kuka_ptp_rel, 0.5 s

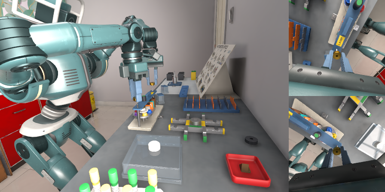R joints 109 33 -94 103 -73 93 -159, 429 -107 124, 0 0 -100, 75 -66 0, 24. L joints 134 25 -126 102 -52 72 157, 429 110 128, 0 0 -100, -99 -16 0, 24. Torso joints 251. Base. Camera 633 -615 290, -31 91 -29, 95 30 -8

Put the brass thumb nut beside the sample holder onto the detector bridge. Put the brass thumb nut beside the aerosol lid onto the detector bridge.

R: PTP_REL {A1 -1.59, A2 0.35, A3 -0.87, A4 0.90, A5 -1.71, A6 -1.52, A7 0.25}
R: GRIP(0.0)
L: PTP_REL {A1 -1.03, A2 -0.80, A3 -1.97, A4 1.26, A5 -1.07, A6 -3.26, A7 0.95}
L: GRIP(0.0)
